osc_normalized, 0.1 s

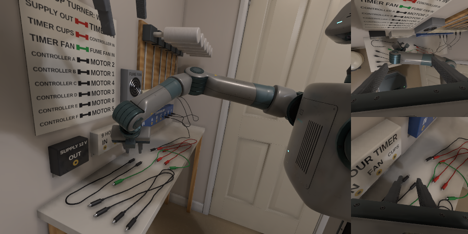R 681 -20 80, 30 -59 -75, -89 -46 1, 40. L 594 165 514, 18 -49 -85, 0 -87 50, 128. Base. Camera 336 510 403, 31 -92 -25, -93 -34 10

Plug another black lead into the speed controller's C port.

[0.016, 0.006, -0.030, -0.005, 0.001, -0.006, 0.37, 0.000, 0.000, 0.000, 0.000, 0.000, 0.000, -1.00, 0.000, 0.000, 0.000]
